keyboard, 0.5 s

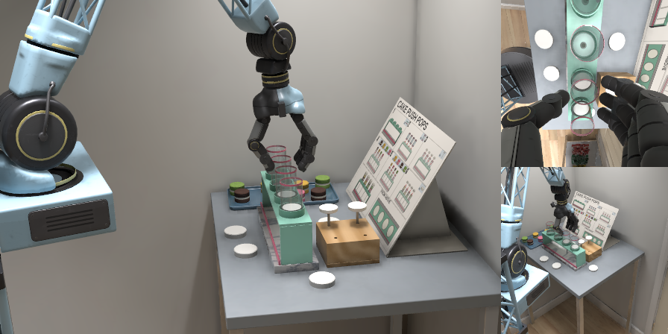R 55 542 1597, 8 100 2, 99 -8 10, 48, tips 0 -37 176, 30 35 178, 0 35 178, -30 35 178. Base. Camera 761, -1 33 94, 100 4 0

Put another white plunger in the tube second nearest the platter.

> d13 r30 s1 k1 q8 j1 z6
